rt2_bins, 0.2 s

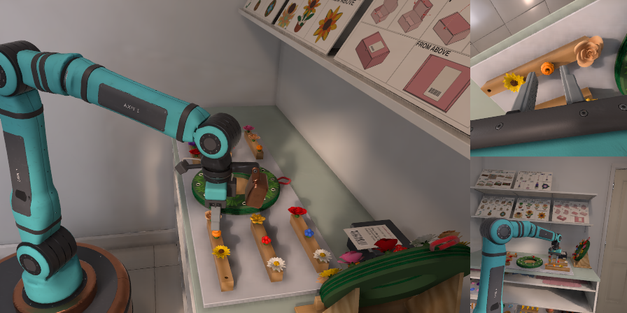R 605 -198 932, 0 0 -100, 1 100 0, 35. Base. Camera 629 -953 1499, 2 89 -46, 100 0 4

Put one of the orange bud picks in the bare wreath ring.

0 129 126 116 128 128 128 175 128 128 128
